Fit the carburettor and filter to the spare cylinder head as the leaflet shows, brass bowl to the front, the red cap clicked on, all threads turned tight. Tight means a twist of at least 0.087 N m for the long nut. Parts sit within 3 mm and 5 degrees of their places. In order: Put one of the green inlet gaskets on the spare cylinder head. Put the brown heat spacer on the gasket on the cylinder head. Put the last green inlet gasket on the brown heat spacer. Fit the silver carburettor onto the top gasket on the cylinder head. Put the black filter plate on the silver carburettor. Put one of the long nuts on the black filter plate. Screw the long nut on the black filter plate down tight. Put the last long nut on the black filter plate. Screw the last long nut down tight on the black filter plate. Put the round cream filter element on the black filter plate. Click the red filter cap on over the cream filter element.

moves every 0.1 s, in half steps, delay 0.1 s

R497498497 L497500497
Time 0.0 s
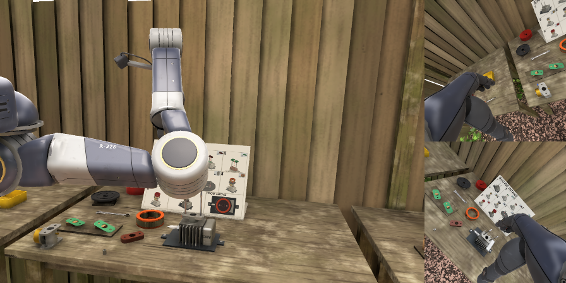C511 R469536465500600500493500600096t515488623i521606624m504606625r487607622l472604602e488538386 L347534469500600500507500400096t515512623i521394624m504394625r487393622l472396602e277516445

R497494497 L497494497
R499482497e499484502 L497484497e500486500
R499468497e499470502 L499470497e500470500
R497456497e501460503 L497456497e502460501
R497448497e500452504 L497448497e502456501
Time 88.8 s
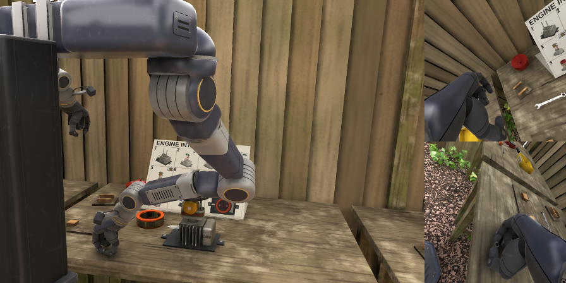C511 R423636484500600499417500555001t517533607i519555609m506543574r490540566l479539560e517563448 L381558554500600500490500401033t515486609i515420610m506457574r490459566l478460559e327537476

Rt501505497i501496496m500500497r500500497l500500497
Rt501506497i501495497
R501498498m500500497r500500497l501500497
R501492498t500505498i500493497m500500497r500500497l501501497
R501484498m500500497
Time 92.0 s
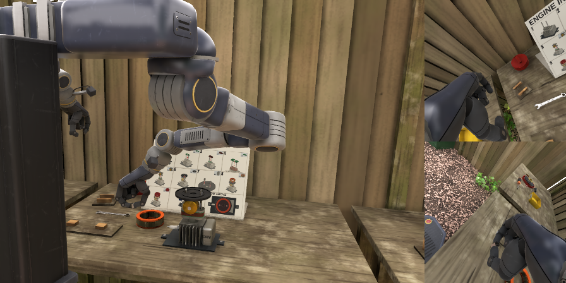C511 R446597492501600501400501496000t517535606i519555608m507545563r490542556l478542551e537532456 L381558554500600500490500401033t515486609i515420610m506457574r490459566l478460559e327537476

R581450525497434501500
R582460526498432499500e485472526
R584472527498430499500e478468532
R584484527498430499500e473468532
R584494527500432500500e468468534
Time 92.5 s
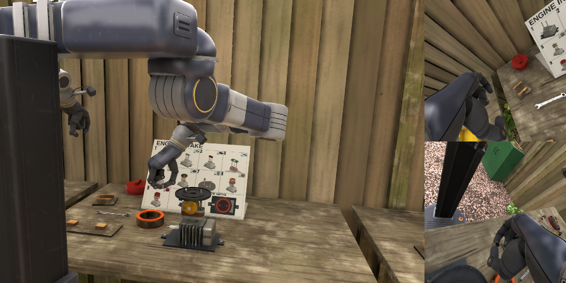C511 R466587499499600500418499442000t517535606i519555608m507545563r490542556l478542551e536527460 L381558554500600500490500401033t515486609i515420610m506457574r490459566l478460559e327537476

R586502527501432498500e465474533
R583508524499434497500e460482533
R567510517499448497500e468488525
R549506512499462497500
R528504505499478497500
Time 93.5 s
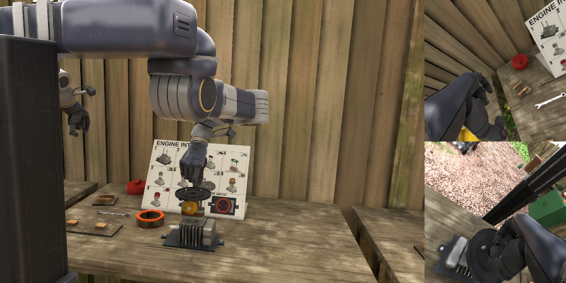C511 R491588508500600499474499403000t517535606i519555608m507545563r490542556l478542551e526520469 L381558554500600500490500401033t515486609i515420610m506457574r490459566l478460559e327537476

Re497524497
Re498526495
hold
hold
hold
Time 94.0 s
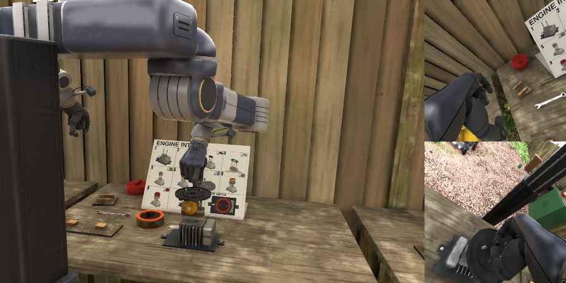C511 R491588508500600499474499404000t517535606i519555608m507545563r490542556l478542551e526525468 L381558554500600500490500401033t515486609i515420610m506457574r490459566l478460559e327537476

hold
R510508498
R518514499503500499500
R516514498
R506512496
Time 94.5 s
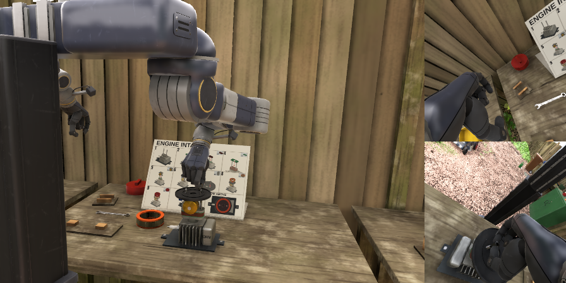C511 R493590508500600500474500404000t517535606i519555608m507545563r490542556l478542551e527525467 L381558554500600500490500401033t515486609i515420610m506457574r490459566l478460559e327537476

R502512496
R499512497
R501512498
R502512496
R502508496
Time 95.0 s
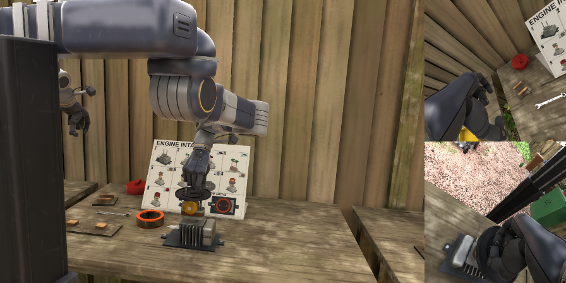C511 R493594508500600500474500403000t517534606i519555608m507545563r490542556l478542551e526527467 L381558554500600500490500401033t515486609i515420610m506457574r490459566l478460559e327537476

hold
hold
R501500498500544500500t501509496i502490494
R503500499500588500500t502511494i503488492e547520461
R503500499502600501500t502512494
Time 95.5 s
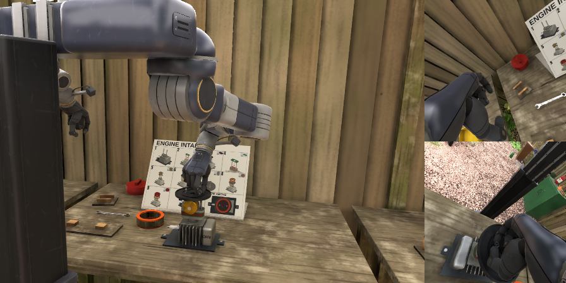C511 R493594508500600500444500417000t517534606i519555608m507545563r490542556l478542551e531530463 L381558554500600500490500401033t515486609i515420610m506457574r490459566l478460559e327537476

R503500499502600501500t502513494i503487492e564528431
R505500498502602501500
R505500498500602500500e558528414
R505500498500602500500
R506500496500602500500e543518412
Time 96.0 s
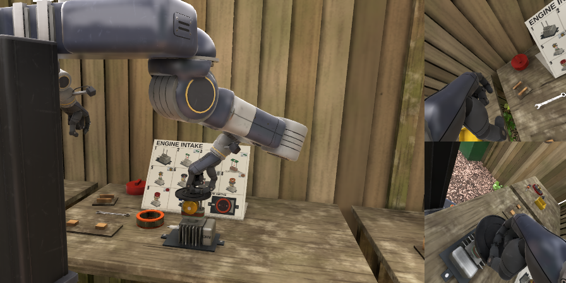C511 R494594509500600500400500500000t518535606i519555608m507545563r490542556l478542551e547538441 L381558554500600500490500401033t515486609i515420610m506457574r490459566l478460559e327537476

R504500495500598500500
R504500495501594498500
R503502493501590498500e514516441
R503502493500586500500e490552446
R503502493500586500500e474566459
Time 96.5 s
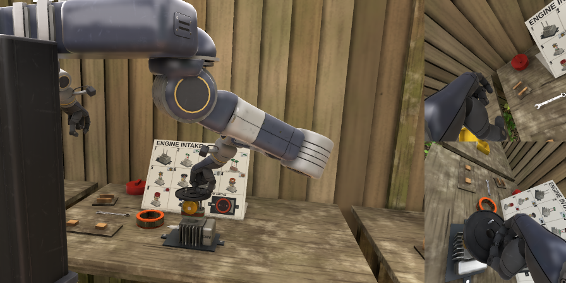C511 R495594509500600499438500578000t518535607i519555609m507545563r490542556l478542551e551544423 L381558554500600500490500401033t515486609i515420610m506457574r490459566l478460559e327537476

R501500492501586498500e469560476
R501500492501588498500
R501500492501596498500
R501500492499600497500e440556535
R500500494498602499500e436544555
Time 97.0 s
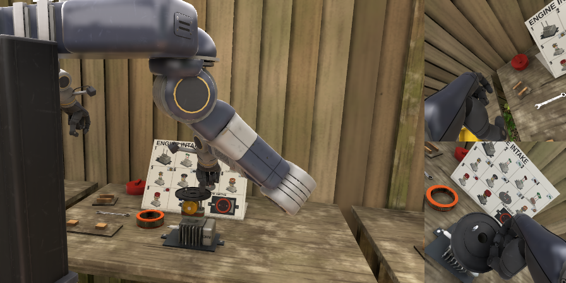C511 R495594509500600500521500598000t518535607i519555609m507545563r490542556l478542551e539561423 L381558554500600500490500401033t515486609i515420610m506457574r490459566l478460559e327537476

R499500493500602500500
R499498493501602498500e430520575
R499498493499594497500
R498498495499556497500
hold
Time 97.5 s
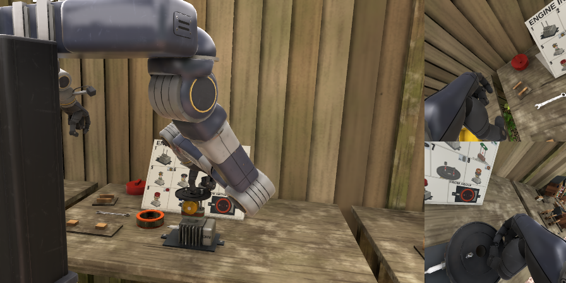C511 R495594508500600500587500550000t518535607i519555609m507545563r490542556l478542551e523566439 L381558554500600500490500401033t515486609i515420610m506457574r490459566l478460559e327537476

R500498496
Rt500512493i503486490r500501499
Rt500508496i502490494
Rt500502499i501497498r500500499
Rt500499500i500501500r500499500
Rt500498500i500502500
Rt500496500i499503500
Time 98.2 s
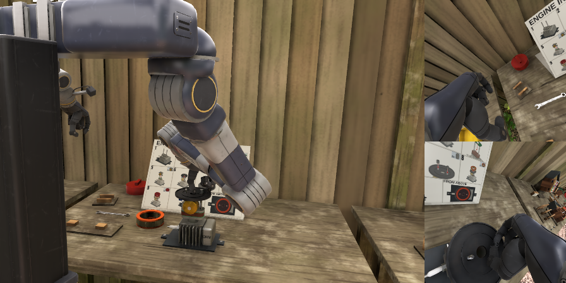C511 R495594508500600500587500550002t518534607i519557609m507545563r490542556l478542551e522566439 L381558554500600500490500401033t515486609i515420610m506457574r490459566l478460559e327537476

Rt500495500i499505500m500500501r500500501
Rt500495500i499509499m500499505r500500503l500500503
Rt499498500i499506499m500498507r500499503l500499504
Ri500503499m500499507r500499507l501497504
Rm500500506r500500504l501498504
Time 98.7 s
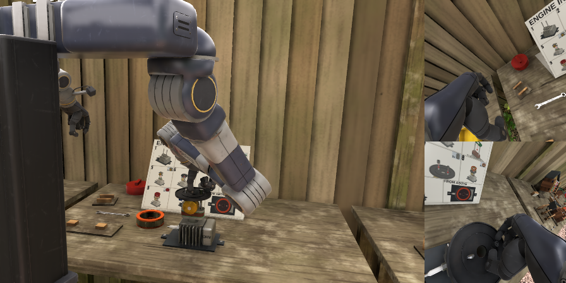C511 R495594508500600500587500550010t518529607i517565608m507543569r490541559l478541554e522566439 L381558554500600500490500401033t515486609i515420610m506457574r490459566l478460559e327537476

R502498496500496500500r500500504l500500503
R501494498500482500500r500500502l500500503
R501490498500462500500m500500501r500500502e531492478
R503488499500432500500r500500502e551488456
R503490499499410502500e563484438
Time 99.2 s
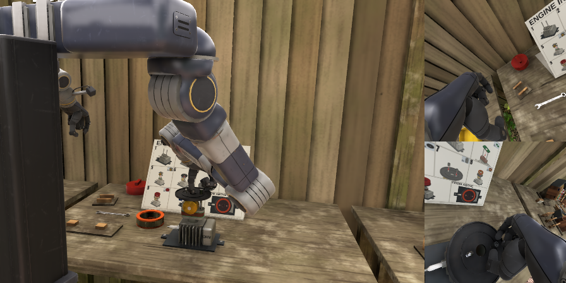C511 R495593508500600499578500563010t517529607i518565608m507543573r490541564l478539559e526565437 L381558554500600500490500401033t515486609i515420610m506457574r490459566l478460559e327537476

R503494499501402503500r500499501e565476434
R500498500502400501500
R500500500500398500500
R498500499499400502500e558438476
R500498500501406503500
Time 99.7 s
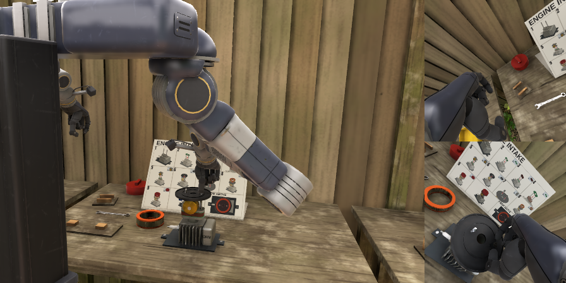C511 R495592508501600499487501599010t517529607i518565608m507543574r490540566l478539559e545554420 L381557554500600500490500401033t515486609i515420610m506457574r490459566l478460559e327537476

R500498500501410503500
R499498502501412503500
R497496501501414503500
R498496499500410500500
R496498498500404500500
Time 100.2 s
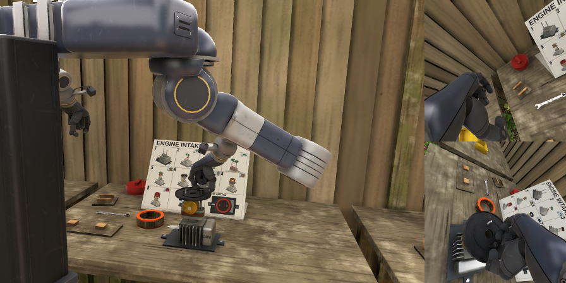C511 R495592509501600499417501556010t517529607i518565608m507543574r490540566l478539559e550543429 L381558554500600500490500401033t515486609i515420610m506457574r490459566l478460559e327537476

R494498498501400503500
R497498497501400503500e467470588
R497498497500400500500
R498500495501400498500
R498500495500400500500e442466582
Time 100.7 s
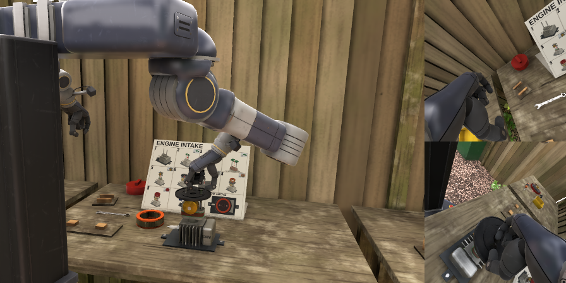C511 R494592509500600500404500473010t517529607i518565608m507543574r490540566l478539559e543537448 L381558554500600500490500401033t515486609i515420610m506457574r490459566l478460559e327537476

R500498494500400500500
R500500494500400500500
R500504494500400500500e442470551
R502508494500412500500
R502510494500438500500
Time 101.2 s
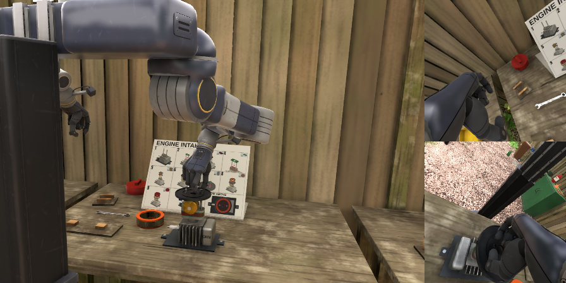C511 R493593508500600500475500403010t517529607i518565608m507543574r490540566l478539559e525528468 L381558554500600500490500401033t515486609i515420610m506457574r490459566l478460559e327537476

R502508496500464500500
hold
hold
R502500496502500501500
hold
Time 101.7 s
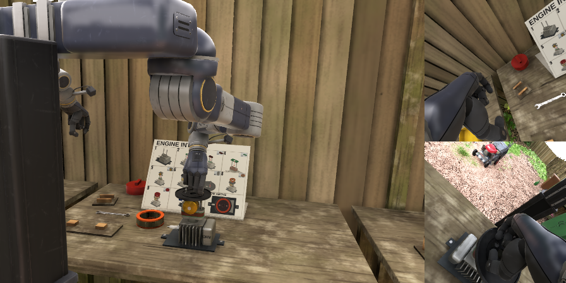C511 R494594508500600500498500400010t517529607i518565608m507543574r490540566l478539559e523528469 L381558554500600500490500401033t515486609i515420610m506457574r490459566l478460559e327537476

hold
Rt500505500i500495500
hold
Ri500495500
Ri500495500
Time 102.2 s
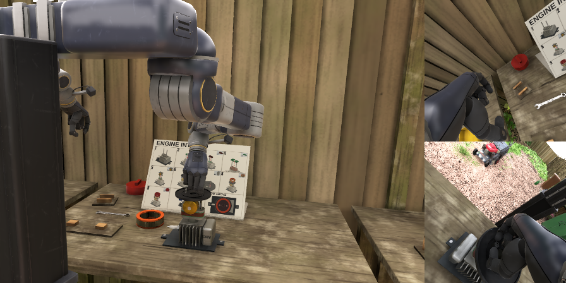C511 R494594508499600500498500400004t517533607i518561608m507543574r490540566l478539559e523528469 L381558554500600500490500401033t515486609i515420610m506457574r490459566l478460559e327537476

Rt500497499i501495500
Ri501495500
Ri501495500
Rt500499500i500499499
Rt501505499i501496497m500500499r500500499l501500499
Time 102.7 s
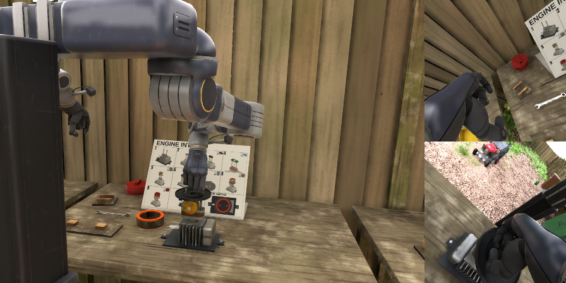C511 R494594508499600500498500400004t517530606i519555608m507543574r490540566l478539559e523528469 L381558554500600500490500401033t515486609i515420610m506457574r490459566l478460559e327537476

Rt501510496i501492494m500500497r500500497l501500497
Rt501512494i502489493
Rt501510495m500500497r500500497
R501498498500522500500t501511495i503488493m500500497r500500497l501501498
R501500498500562500500m500500497l501501498e522512483
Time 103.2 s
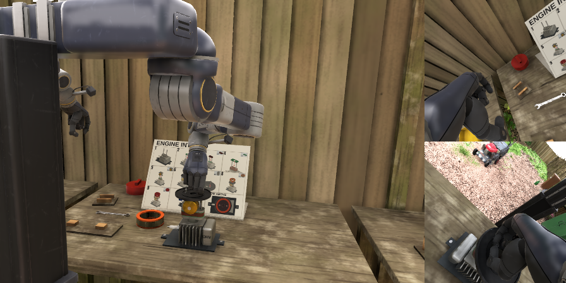C511 R493594508500600500492500400000t518534606i519555608m507543570r490540562l479539556e524529468 L381558554500600500490500401033t515486609i515420610m506457574r490459566l478460559e327537476

R501500498500590500500m500500497r500500497l500501498
R503500499500598500500i503487492m500500497r500500497l500500498
R503500499500598500500e556526443
R503500499500598500500m500500497r500501498l500501498
R503500499500600500500e556532424
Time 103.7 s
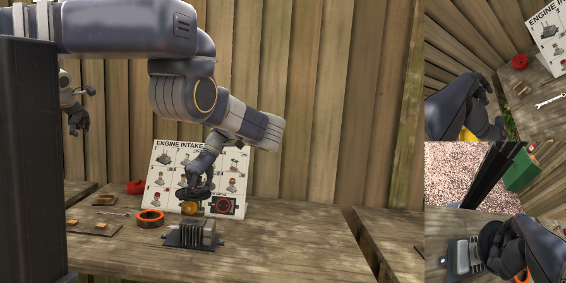C511 R493594509500600500416500445000t518534606i519555608m507543565r490540558l479540553e537536455 L381558554500600500490500401033t515486609i515420610m506457574r490459566l478460559e327537476

R505502498500600500500
R505502498503598499500m500501499r500501498l500501499e545532413
R506502496501598498500
R506502496500598500500
R504502495500596500500m500501499r499502499e523518425
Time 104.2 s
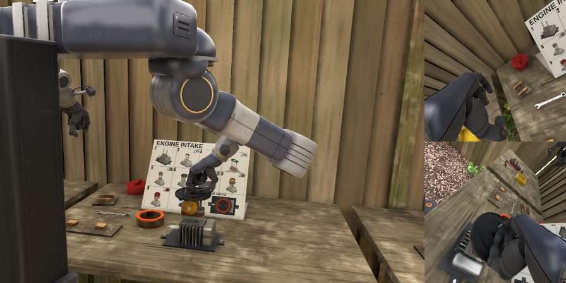C511 R494594509500600499407501537000t518534606i519555608m507544563r490542556l478542551e548544432 L381558554500600500490500401033t515486609i515420610m506457574r490459566l478460559e327537476

R505502493503592499500
R505502493501588498500
R503502493500586500500
R503502493500586500500
R501502492501588498500
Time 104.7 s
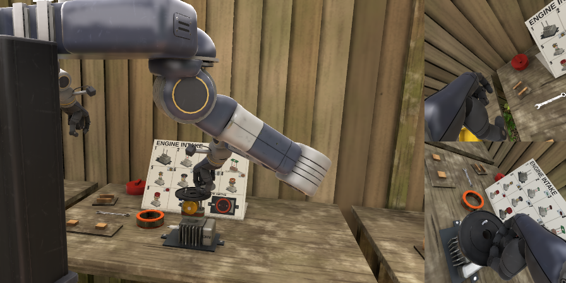C511 R495594509500600500459500591001t518534606i519555608m507545563r490543556l478542551e550548421 L381558554500600500490500401033t515486609i515420610m506457574r490459566l478460559e327537476

R501502492499594497500
R501502492500598500500
R501502492501598498500e435548546
R499502491499598497500e434532564
R499502493498600499500e432522574
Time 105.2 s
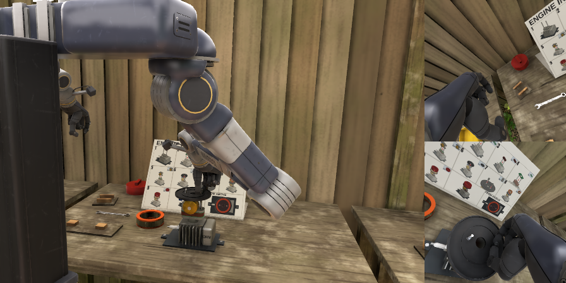C511 R495594508499600500555500583001t518534606i519555608m507545562r490543556l478542551e532564429 L381557554500600500490500401033t515486609i515420610m506457574r490459566l478460559e327537476

R499502493498594499500
R499500493499560497500
R498500495499522497500
hold
hold
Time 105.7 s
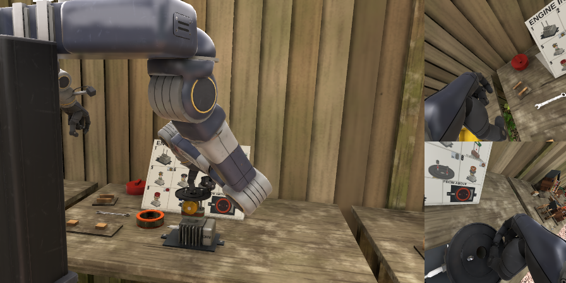C511 R495594508500600500587500549001t518534606i519555608m507545562r490543556l478542551e523566439 L381558554500600500490500401033t515486609i515420610m506457574r490459566l478460559e327537476

Rt500508496i502489494
Rt500503499i501496498
Rt500499500i500501500
Rt501498500i498502500
R500500496t501496501i499503500
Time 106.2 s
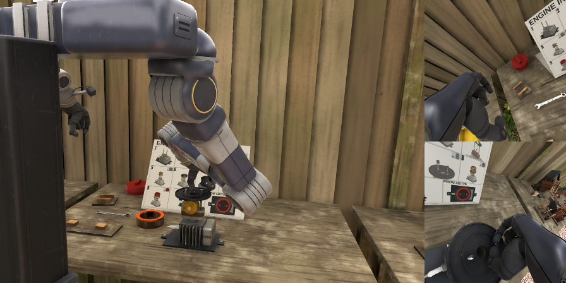C511 R495594508500600500587500550002t518533606i519557608m507545562r490543556l478542551e523566439 L381558554500600500490500401033t515486609i515420610m506457574r490459566l478460559e327537476

R502500496500500500500t500495500i499504500
Ri498508499m500499505r500499502l500500502
Rm500499506r500498506l501498505
Rt499500500i499504499m500500506r500499504l501497505
Rm499500506r500497504l501498505
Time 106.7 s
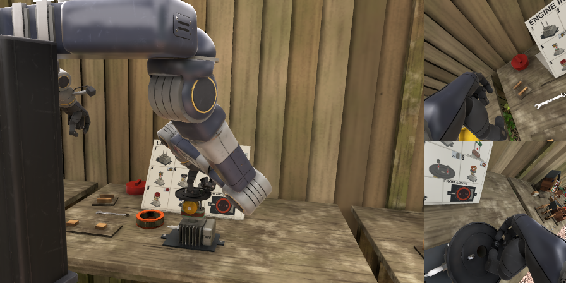C511 R495595508500600500587500550011t518529606i517565608m507544568r490541560l479540555e523566439 L381558554500600500490500401033t515486609i515420610m506457574r490459566l478460559e327537476

R502498496500498500500t500501500m499500505r500498504l500500503
R501494498500484500500m500499504l500500502
R501490498500466500500m500500502l500500502
R503490499500438500500i500499500r500501502e546488458
R503490499502414501500m500500501e564480440
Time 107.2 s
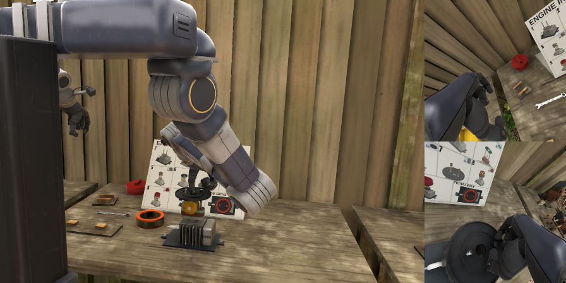C511 R495593508500600499570500572010t518529606i517565607m506544574r490539565l478539559e528565434 L381558554500600500490500401033t515486609i515420610m506457574r490459566l478460559e327537476

R503494499502402501500e566474435
R501498498499400502500
R498498499499400502500
R497498501502400501500e559440473
R500498500502406501500
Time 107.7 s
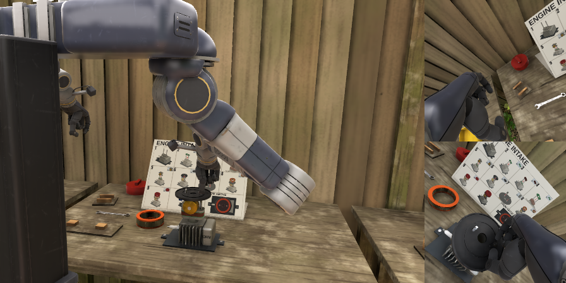C511 R495593508501600499492501600009t518529606i518565607m506543574r490540566l478539559e542558422 L381557554500600500490500401033t515486609i515420610m506457574r490459566l478460559e327537476

R500498500499412502500
R500498500499414502500
R500498500501412503500
R498498499501410503500
R496498498502406501500
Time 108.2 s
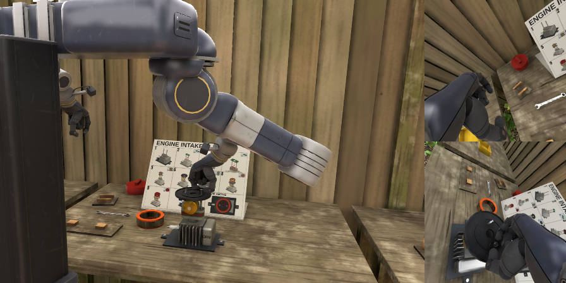C511 R495593509501600499419501559009t518529606i518565607m506543574r490540566l478539559e551544425 L381558554500600500490500401033t515486609i515420610m506457574r490459566l478460559e327537476

R496498498500402500500
R496498498500400500500
R495498496500400500500e459466591
R498498495500400500500
R500500496500400500500
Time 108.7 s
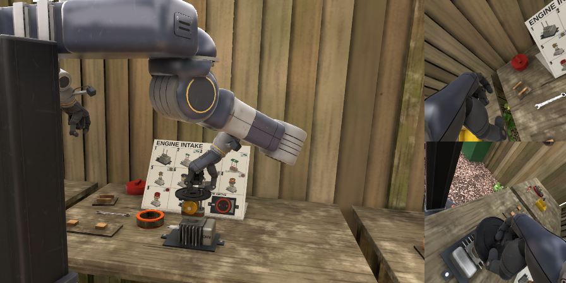C511 R494592509501600500405501469009t518529606i518565607m506543574r490540566l478539559e543538446 L381558554500600500490500401033t515486609i515420610m506457574r490459566l478460559e327537476

R499500493500400500500e440466577
R500500494500400500500
R502502494500400500500
R500506494500410500500e450476542
R500510494500434500500
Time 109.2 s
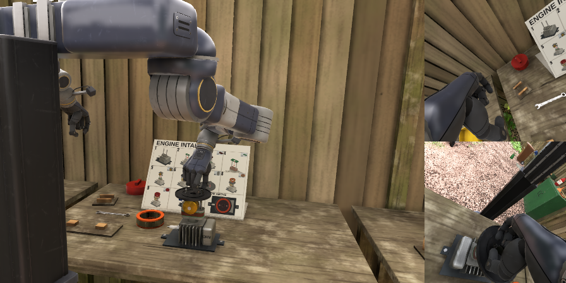C511 R493593508500600500470500405009t518529606i518565607m506543574r490540566l478539559e528530465 L381558554500600500490500401033t515486609i515420610m506457574r490459566l478460559e327537476

R503510497500460500500
R503506497500482500500
hold
hold
hold
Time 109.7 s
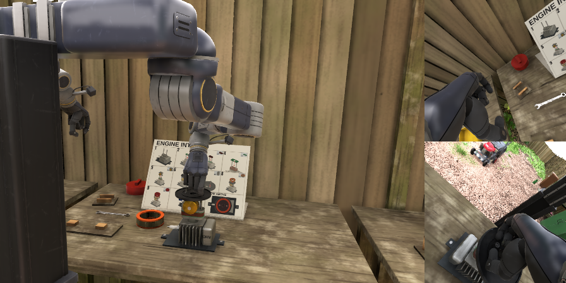C511 R494595508500600500496500400009t518529606i518565607m506543574r490540566l478539559e523528469 L381558554500600500490500401033t515486609i515420610m506457574r490459566l478460559e327537476

Rt500505500i501495500
hold
hold
Rt500499500i500495500
Rt500497500
Ri500495500
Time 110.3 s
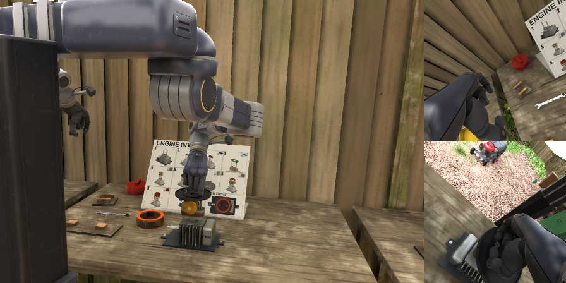C511 R494595508500600500496500400003t518533606i518558608m506543574r490540566l478539559e523528469 L381558554500600500490500401033t515486609i515420610m506457574r490459566l478460559e327537476

Rt500498500i501495500
Ri501495500
Rt500502499i500499499
Rt501507497i501496496m500500498r500500498l501500498
Rt501511496i502492494m500500497r500500497
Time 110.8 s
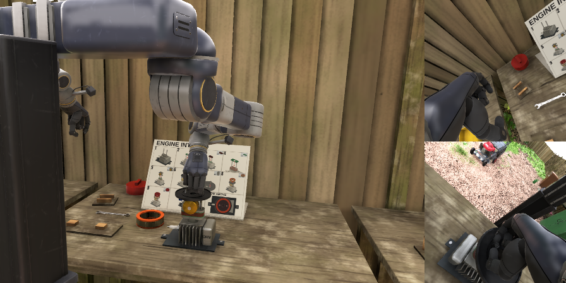C511 R494595508500600500496500400002t518532606i519555608m506543574r490540565l479539559e523528469 L381558554500600500490500401033t515486609i515420610m506457574r490459566l478460559e327537476

Rt501511495i502489493m500500497l501500497
R501498498500516500500t501511495i502488493m500500497r500500497
R501498498503554499500t501511495i501487493m500500497r500500497l501500498
R501500498502584501500i502487492m500500497l500500498e539518469
R501500498500596500500m500500497r500500497l500500498
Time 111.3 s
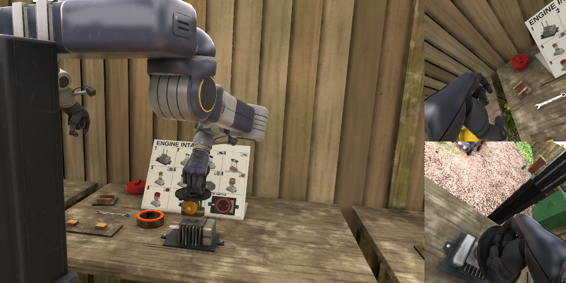C511 R494595508500600501469501405000t518534606i519555608m506543569r490540561l479540556e525530467 L381558554500600500490500401033t515486609i515420610m506457574r490459566l478460559e327537476

R503500499500598500500
R503500499500598500500m500500497r500501497l500501498e558532433
R503500499500598500500
R504500500502598501500m500500497l500501498e554530418
R505500498502598501500
